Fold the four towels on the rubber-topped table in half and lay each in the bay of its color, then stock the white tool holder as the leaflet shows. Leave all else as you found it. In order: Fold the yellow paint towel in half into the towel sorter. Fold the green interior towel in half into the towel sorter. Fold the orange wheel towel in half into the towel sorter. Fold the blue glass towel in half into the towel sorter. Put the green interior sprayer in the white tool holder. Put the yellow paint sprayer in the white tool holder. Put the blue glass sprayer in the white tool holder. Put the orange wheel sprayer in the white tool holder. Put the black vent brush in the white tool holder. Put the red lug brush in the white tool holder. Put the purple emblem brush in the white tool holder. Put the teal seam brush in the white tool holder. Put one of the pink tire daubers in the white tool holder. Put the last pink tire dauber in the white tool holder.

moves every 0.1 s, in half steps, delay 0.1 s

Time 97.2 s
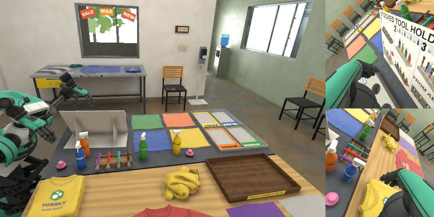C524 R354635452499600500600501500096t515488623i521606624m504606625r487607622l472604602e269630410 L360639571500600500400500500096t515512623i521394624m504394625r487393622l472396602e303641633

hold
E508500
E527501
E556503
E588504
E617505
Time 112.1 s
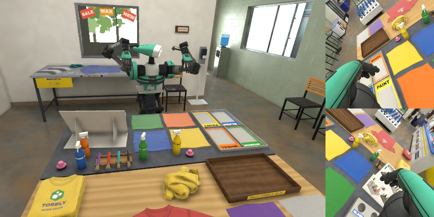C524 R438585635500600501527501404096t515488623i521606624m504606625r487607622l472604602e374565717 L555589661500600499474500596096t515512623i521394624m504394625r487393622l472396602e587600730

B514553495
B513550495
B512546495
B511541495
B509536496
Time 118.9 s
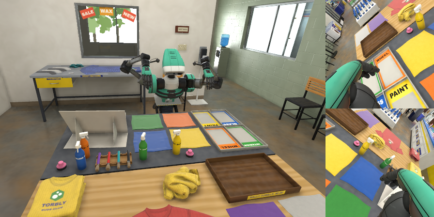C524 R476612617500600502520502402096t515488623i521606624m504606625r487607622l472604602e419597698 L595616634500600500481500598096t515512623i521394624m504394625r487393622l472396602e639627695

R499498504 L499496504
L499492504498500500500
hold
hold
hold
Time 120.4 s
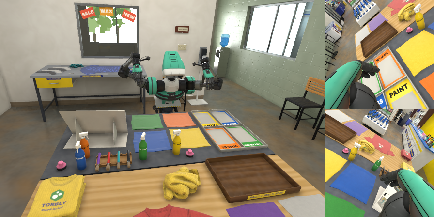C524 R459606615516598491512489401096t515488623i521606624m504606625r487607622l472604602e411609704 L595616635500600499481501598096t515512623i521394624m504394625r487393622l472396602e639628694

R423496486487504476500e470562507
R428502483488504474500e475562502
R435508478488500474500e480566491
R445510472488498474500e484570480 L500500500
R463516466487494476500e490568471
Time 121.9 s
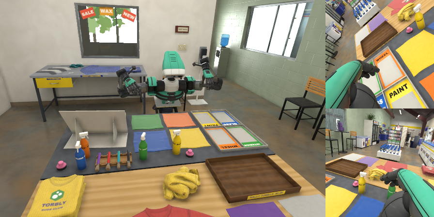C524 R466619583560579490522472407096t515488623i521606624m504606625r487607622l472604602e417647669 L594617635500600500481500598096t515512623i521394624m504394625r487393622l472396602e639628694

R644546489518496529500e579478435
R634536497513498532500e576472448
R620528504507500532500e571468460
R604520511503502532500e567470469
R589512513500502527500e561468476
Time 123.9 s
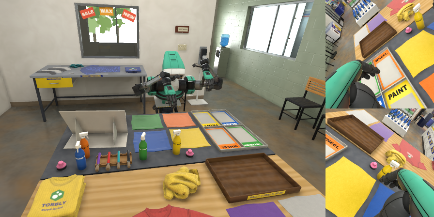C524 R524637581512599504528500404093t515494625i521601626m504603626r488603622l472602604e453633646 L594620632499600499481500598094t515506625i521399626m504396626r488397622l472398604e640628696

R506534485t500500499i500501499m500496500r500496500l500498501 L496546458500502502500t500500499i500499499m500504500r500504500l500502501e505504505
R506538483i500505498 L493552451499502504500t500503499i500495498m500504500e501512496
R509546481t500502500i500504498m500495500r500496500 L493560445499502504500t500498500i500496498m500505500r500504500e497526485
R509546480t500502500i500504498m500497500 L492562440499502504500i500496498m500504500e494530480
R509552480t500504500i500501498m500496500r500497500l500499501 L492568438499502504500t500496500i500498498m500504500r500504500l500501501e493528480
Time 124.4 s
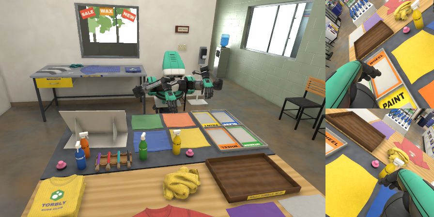C524 R526647576512599504528500404085t515497624i521595627m504598625r488597622l472599605e453637645 L592633619497600500483500599084t515503624i521405627m504402625r488403622l472401605e640630695

R509554480t500508501i500504499m500498500l500497502 L491572434497502503500t500495501i500495499m500501500r500502500l500503502
R509554478t500520501i500496501m500494500r500498500l501496502 L490574432497502503500t500482501i500502500m500505500r500502500l501504502
R510556476t500501500i500500499m500497500r500497500 L490576430497502503500t500498500i500500499m500503500r500503500
R510556476t500497499i500496499m500496500r500495500l500497501 L490576430499502504500t500501499i500505499m500505500r500505500l500503501
R509556478i500497498l500496501 L490576430499504504500t500504499i500503499m500501500r500503500l500503501
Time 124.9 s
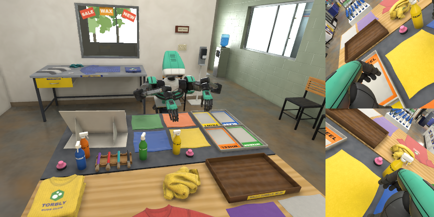C524 R528662570512599504528500404070t515508625i521594627m504592625r488593622l473595607e455643644 L588653601494600500485500599072t515493625i521405626m504408625r488407621l473405607e637638689

R509556480t500500499i500497498m500496500r500496500 L490576430t500489500i500502501m500504500r500502500l500503501
R509554480i500500499m500499500r500498500l500498501 L490572432497502503500t500500499i501500500m500502500r500502500l500503501e472524471
R509552478t500514500i500498501m500495500r500497500l500497501 L489570436497502503500t500499499i500504499m500505500r500504500l500504501
R509548480t500502500i500499500m500498500 L492564440497502503500t500502500i500507499m500503500r500504500
R508546483t500502500i500496500m500496500r500496500l500496501 L493562443t500490500i500500501m500503500r500502500
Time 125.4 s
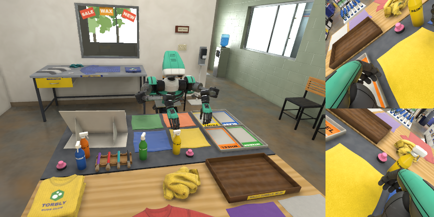C524 R531677564512599504528500404062t515512624i521591626m504587625r488588622l472589609e458650643 L585673582491600500488499599066t515492624i521410626m504413625r488412621l472411609e629646680

R506540483t500499500m500499500 L494554449497502503500t500498500i500501500m500502500r500502500l500503500
R506536485t501512499i500499500m500497499 L492548455t500498500i500502500m500504500r500505500l500505500
R507528489t500501500m500498500r500498500l500498500 L495538462i500508499
R504524491t500501500i500495499m500495500r500495500l500496500 L495530470498500501500t500490499i500501500r500502500l500501500
R501516494t500502500i500499500m500499500r500497500l500498500e502500499 L497520479t501475496i500507500m500506499r500501500
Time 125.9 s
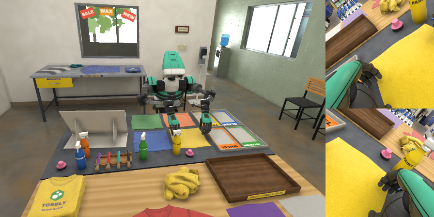C524 R532687560512599504528500404055t515515624i521588626m504583625r488584622l472585610e462654643 L583687570488599500489499599056t515488624i521416626m504418625r488418621l472416609e619651673

R503508497t501517498i500494500m500497500l500499500 L497514487t499500500i500504500m500503500r500502500l500502500
R500502498t500499500i500497500r500499500l500499500 Lt500509501
Ri501496499 Li500501500
Ri501497500 L500498500
Ri500498500
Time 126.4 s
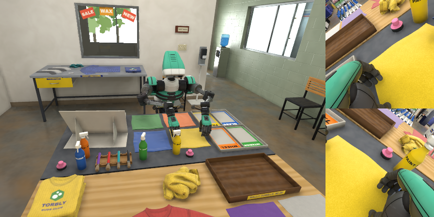C524 R532689559512599503528500404049t515516624i521581625m504579625r488580622l472582610e463654643 L582689567488599499489500599049t515485624i521420626m504421625r488420622l472418609e616653672

hold
R500500502
R500502502 L500500502
R500504502 L500504502
R502506500498500500500 L500508502498500500500
R502510500 L500510500
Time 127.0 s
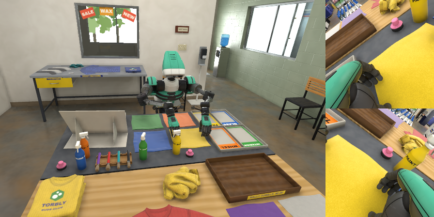C524 R532690559512599503528500404050t515514624i521580625m504579625r488580622l472582610e463654643 L582690567488599499489500599050t515486624i521420626m504421625r488420622l472418609e616653672

R501512502496500499500 L502512500498502500500
R500512502 L500512500496502499500
R500512500 L500512502
R500512500498500500500 L500510502e505500505
R500510502 L502508500498500500500e505498503
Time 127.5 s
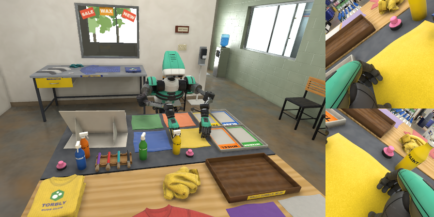C524 R533693559512599501528498404050t515514624i521580625m504579625r488580622l472582610e462656643 L582694567488599496490502600050t515486624i521420626m504421625r488420622l472418609e617655673

R500506502 L502504500
hold
R500498500498500500500
R500498500
hold
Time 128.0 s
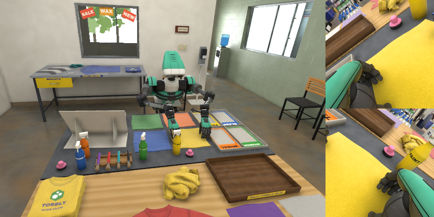C524 R533695559513599500528496404050t515514624i521580625m504579625r488580622l472582610e461657644 L582694567489599496490503599050t515486624i521420626m504421625r488420622l472418609e618655673

Lt499500500
R500502500 L500502502500498502500m499499500
L500506502
R500504500 L500506500
R500504500502500500500 L500508500
Lt500501500
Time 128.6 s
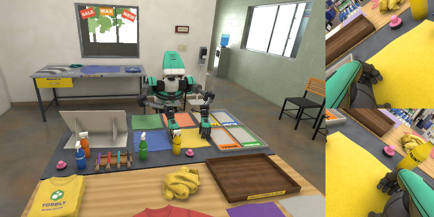C524 R533695559513599500527496404050t515514624i521580625m504579625r488580622l472582610e461657644 L582695567488599495490504599050t514485624i521420626m504420625r488420622l472418609e618655673

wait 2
R500502498
R500504498
R502506499498502500500 Lt501501501m500500501
R500506500
R500506500500500500500
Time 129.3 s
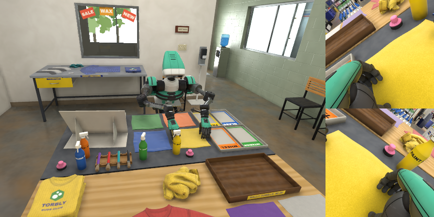C524 R533696559513599500527496404050t515514624i521580625m504579625r488580622l472582610e461658644 L582695567488599495490504599050t514485624i521420626m504420625r488420622l472418609e618655673

Lt501502500
hold
hold
Rt500504500i500498500m500499500r500495500l500496500 Lt501497500i500502500m500502500r500505500l500505500
Rt501515498i500492499m500496499r500494500l500494500 Lt501487498i500507499m500504499r500507500l500506500
Rt502526495i500487498m500493499 Lt502479496i500511498m500506498
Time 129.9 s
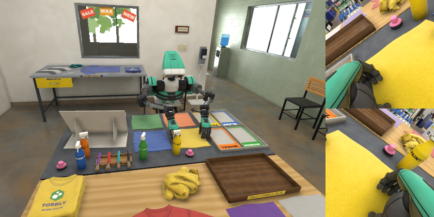C524 R533696559513599500527496404049t515515624i521578625m504579625r488577622l472580610e461658644 L582695567488599495490504599049t515485624i521422626m504421626r488422622l472421609e618655673

Rt502527494i500488498m500492499r500496500l500496500 Lt502478495i500510498m500508498r500504500l500503500
Rt501517496i500491499m500492499r500494500l500494500 Lt501482496i500509499m500510499r500504500l500504500
Rt499503500i500496500m500494500r500493500l500493500 Lt500495500i500504500m500508500r500505500l500505500
Rt499495503i500499501m500495500r500492500l500493500 Lt499503502i500500501r500505500l500505500
Rt499493503i500501501 L499506504t499506503m500507500r500504500l500504500
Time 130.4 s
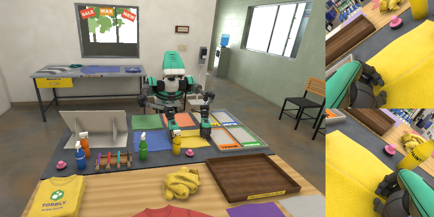C524 R533697559513599500527496404011t517540620i521563623m504569624r488570622l472570610e461658644 L582695567488599494490504599017t517462621i521435624m504424625r488430622l472428609e618655673

Rt499492502i500503501m500500501r500498500l500499500 Lt499507502i500498501m500506500r500501500l500501500
Rt499488502i500506501m500503501r500503499l500505500 Lt499510502i500496501m500504500r500496500l500496500
Rt499486502i500508501m500505501r500505499l500508500 Lt499512502i500494501m500502500r500494500l500494500
Rt500488502r500505500 Lt500511501r500495500l500495500
Rt500490502m500505501r499504500 Lt500510501m500503499
